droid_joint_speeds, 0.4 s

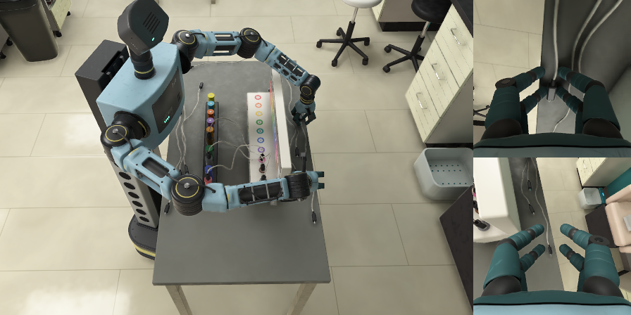R joints 87 25 -89 56 121 -62 9, 637 -50 233, 13 65 -75, 95 13 28, 23, tips 18 -19 131, 19 20 131, -19 20 131, -19 -20 131. L joints 68 49 -89 62 83 -71 41, 536 395 15, -2 3 -100, -89 -46 0, 17, tips 18 15 131, 19 -18 130, -19 -15 131, -19 14 131. Torso joints 731. Base. Camera 626 -765 1306, -19 55 -82, 95 33 0

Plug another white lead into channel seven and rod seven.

[0.00, 0.01, 0.00, 0.02, 0.00, 0.01, 0.01, 0.80, 0.000, 0.000, 0.000, 0.000, 0.000, 0.000, 0.000, 0.000, 0.000, 0.000, 0.000, 0.000, 0.00, 0.01, 0.00, 0.02, 0.00, 0.00, 0.01, 1.00, 0.000, -0.063, -0.035, 0.000, 0.085, -0.059, 0.000, 0.086, -0.068, 0.000, -0.086, -0.067, 0.000, 0.000, 0.000, 0.000]
